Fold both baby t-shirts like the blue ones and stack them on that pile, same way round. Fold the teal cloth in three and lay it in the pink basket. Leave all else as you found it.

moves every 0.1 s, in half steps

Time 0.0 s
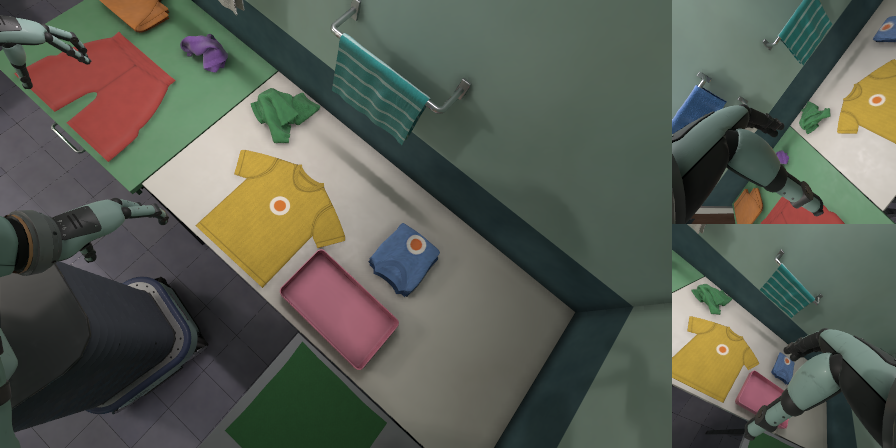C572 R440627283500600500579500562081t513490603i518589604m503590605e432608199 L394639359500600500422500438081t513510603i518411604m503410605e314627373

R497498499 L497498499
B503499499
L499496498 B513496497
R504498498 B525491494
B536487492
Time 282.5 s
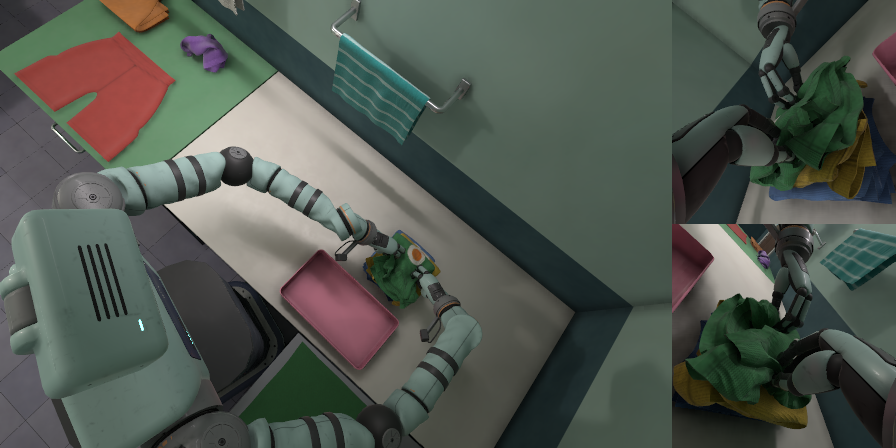C572 R580742288495595530467471590002t513539604i521552604m504555605e538692208 L560741307530595498408529525002t512458604i516443605m504443604e459697346

hold
hold
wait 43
R498502501 L497502499
R498508501 L496508500
R497510499 L496510502
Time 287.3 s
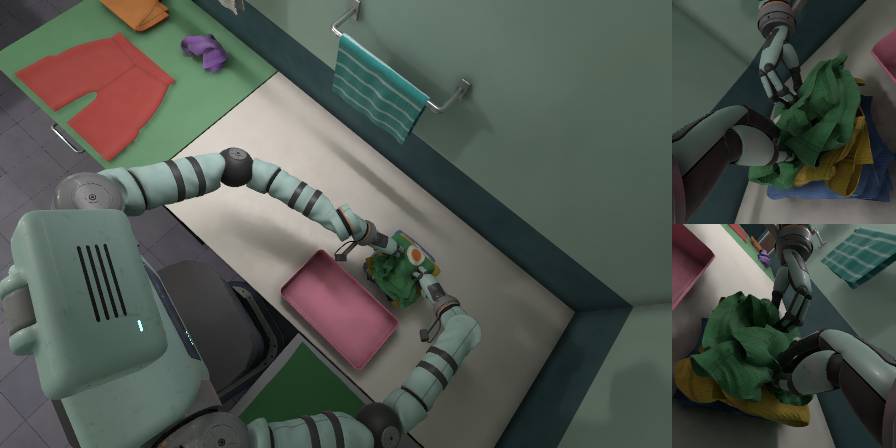C572 R580743288495595530467471590002t513539604i521552604m504555605e538693209 L560743307530595498408529525002t512458604i516443605m504443604e459697345

R497508499 L496510502
R497504499
R498502501498500501500 L498504501
hold
hold
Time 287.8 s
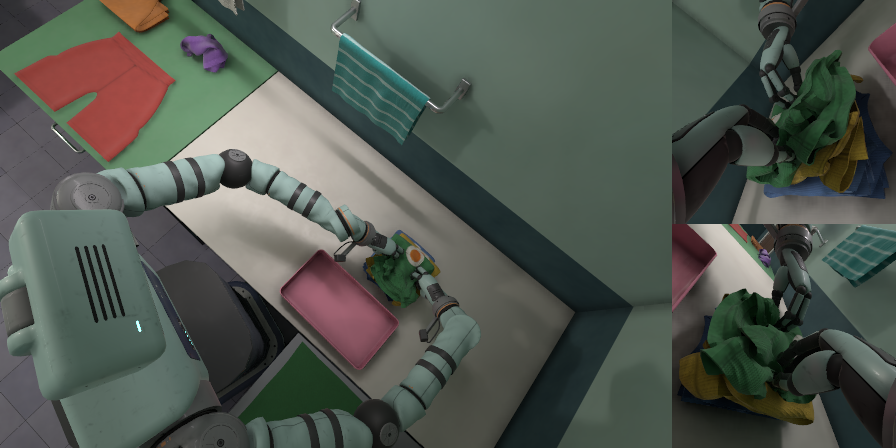C572 R580744288495595529467471590002t513539604i521552604m504555605e538693211 L560744307530595498408530525002t512458604i516443605m504443604e459698345

hold
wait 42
R499500503 L500502504
R500500504 L501502506
R503500507 L503502507
R505498511 L505502511
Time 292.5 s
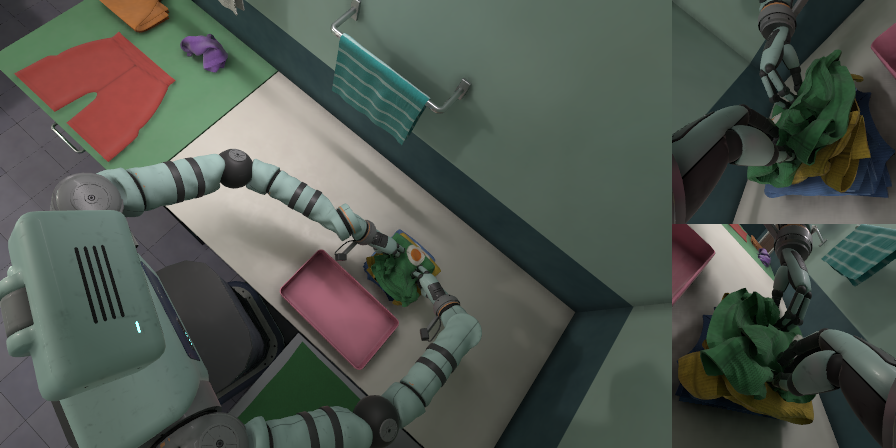C572 R581744289495595529467471590002t513539604i521552604m504555605e538693213 L560744308530595498408530525002t512458604i516443605m504443604e459697345

R506500513 L506500513500498500500
R507500510 L506500513
R505500511499498498500 L505502511
R505500511 L504502509
R502500508 L503500507
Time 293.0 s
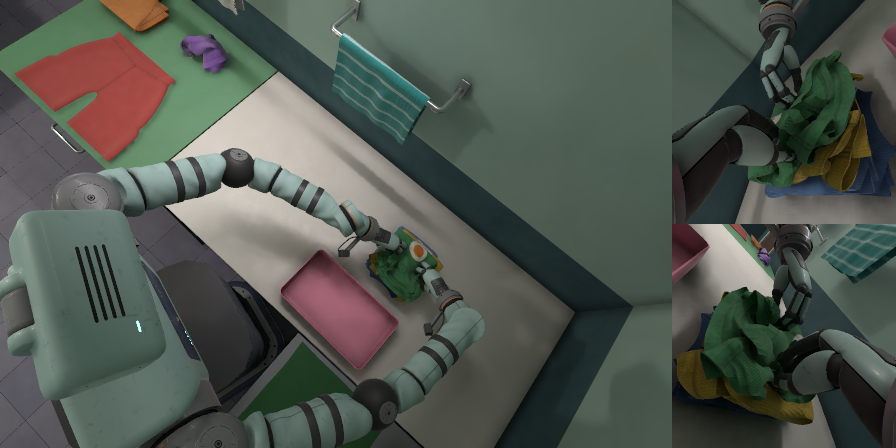C572 R583744292495595529466471589002t513539604i521552604m504555605e537692220 L562744310530595498408530524002t512458604i516443605m504443604e460696344

R500498504500500500500 L503500505
R499500503
L499502503
hold
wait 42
R499498498t505531480i496483492 L495500504499498503500t506468480i501523491m500510496
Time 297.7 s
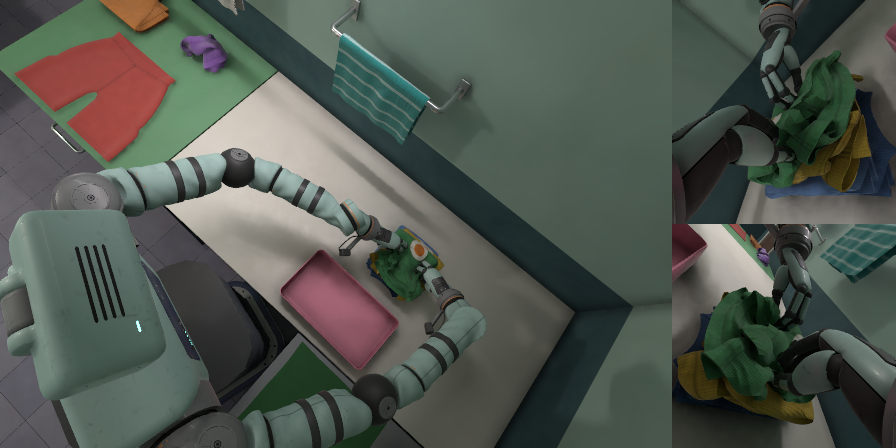C572 R583744292494595529466470589002t513539604i521552604m504555605e537691223 L563744311530595498408530524002t512458604i516443605m504443604e460696344

R500498496497502499500t503516491i496491497m500494498 L494500505500498504500t503484491i501514495m500504498
R500498496496504497500t501490500i497505501m499504500 L493500503502498504500t501510500i502500499m500496500
R499496494496504497500t501475501i499513501m499510500 L493498503502498504500t501523501i502492500m500491501
R498496492496502497500t501472501i500514501m499511500 L491498504t501530500i502490501m500491501
R501496493496502497500i500513500m500510500 L491498504502498504500t500530499i501490501m500491501
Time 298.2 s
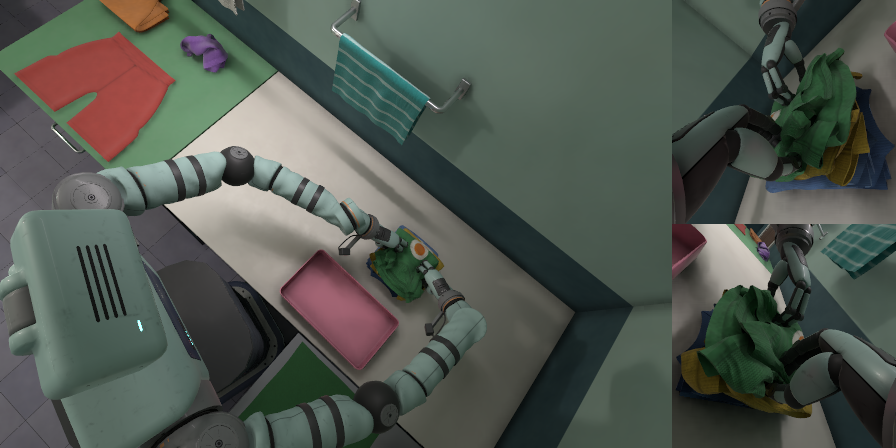C572 R584744291497596527468473591028t513522605i518562605m503563605e538691219 L561743312528596499407527523024t514474604i517438605m504437605e460696345

R500496496496504497500t500487499i500509500m500507500 L491498504t499524498i501493501m500494501
R498494496t500497500 L491496504499498503500t499508499i500495500
R499496494499502498500t500501500m500502500 L491496504500498504500t499497501e504490503
R499496494498504496500i499500500m500500501 L493496503t500493501e504488503
R499494494496504497500m500498500 L493496503501500502500i500501500m499500500
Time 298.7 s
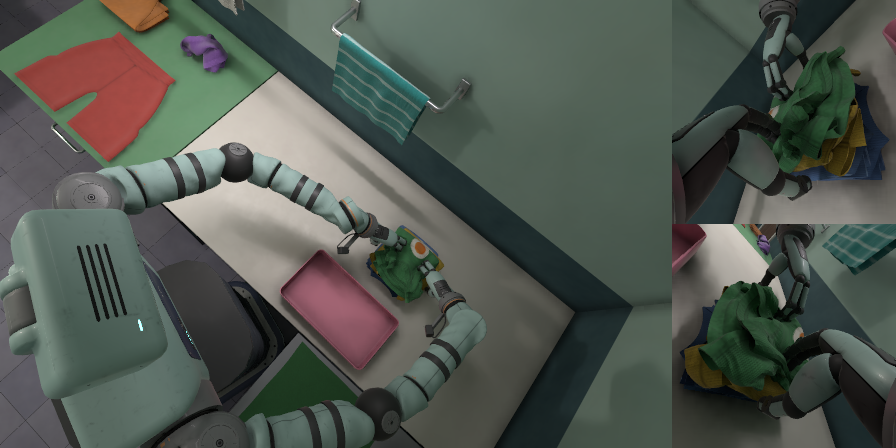C572 R585744290500597525470476592046t513512604i518571605m503570605e538691215 L560743313525597500405524521047t512490604i518430605m504431606e459694347

R499494494i500498500 L491496504501498502500m499501500
R500496496497502499500i500497500m500497500 L491496504500498504500i500502500m499502500
R499496494496504497500i500496500m500497500 L491496504i500503500m500503500
R499494494i500496500m500497500 L490496502501498502500i500503500m500503500
R499496494499502498500i500496500m500497500 L492496502502498504500i500504500m500503500
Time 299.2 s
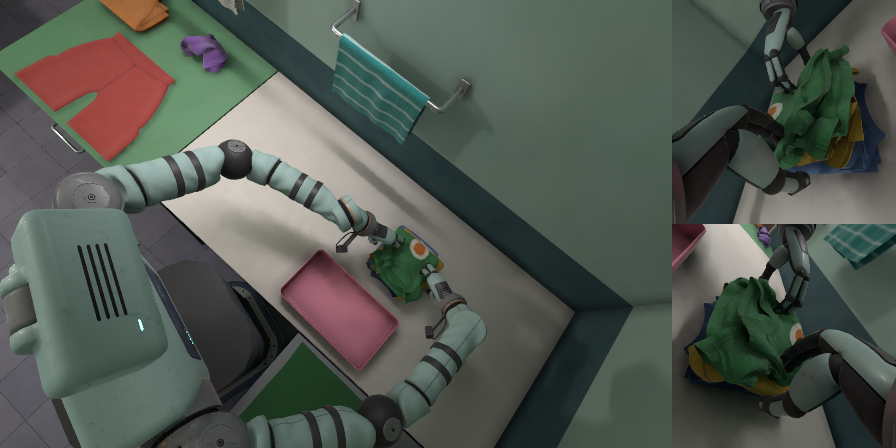C572 R586744288502597523472478594043t513513604i517568605m504567605e539690213 L558743314523597500405522520044t513488604i518432605m503432606e459694348

R498496496499502498500m500497500 Lm500503500
Ri500497500 Lm500503499
L496498500i499503500m500503499
hold
hold
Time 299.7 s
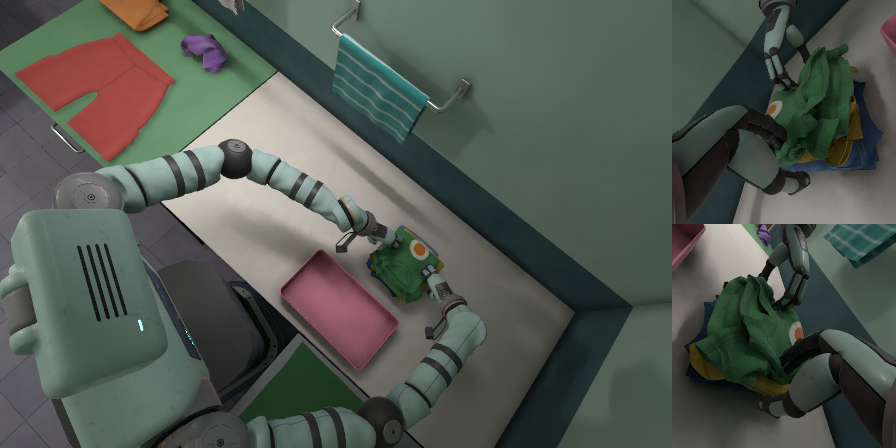C572 R587743287502597523473479594040t513513604i517565605m504565605e539690212 L557743314521598501404521520040t513488604i518435605m503435605e459693348

hold
R497484495e500502500 L490488502i500501500
R499472489497502499500i501499500 L485476505m501500501
R499460483m500500499 L479462508501500502500
R499450478497502499500m500501500 L474452506m500499501
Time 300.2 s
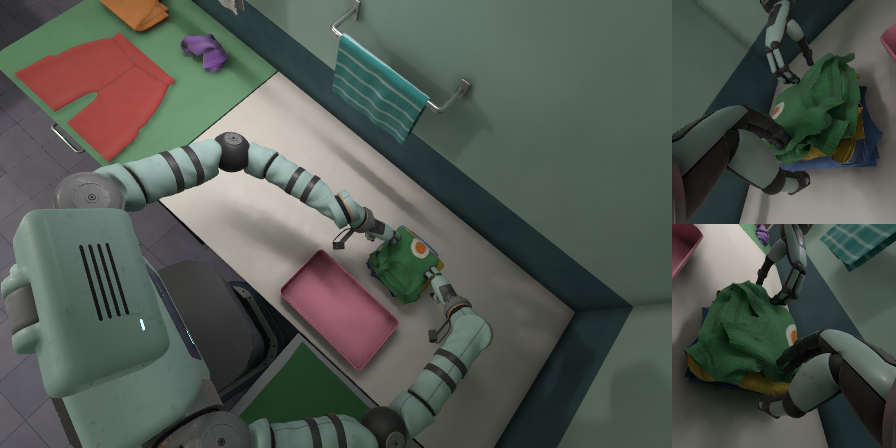C572 R587738285503598522473480594039t513513604i518565605m504564605e540689208 L555738315521598501404520520040t513487604i517436605m504435605e457691352

R495446476497502499500i500501500 L472450502499500503500i500499500m500499500
R492446477 L475448498500498504500
R492448479497500499500 L477448498
R491450480 L476450496
R491460485 L480460496501498502500
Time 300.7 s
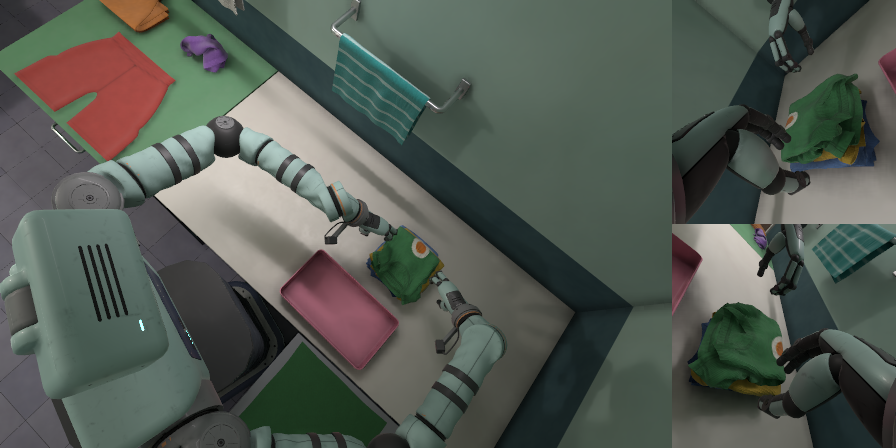C572 R586724279504598519474483595040t513513604i518565605m504565605e541682198 L548724315519598502403518519040t513487604i517435605m504435606e454685358

R490472489 L487472495
R493484494 L492484497
hold
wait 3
L497496499
R496494500
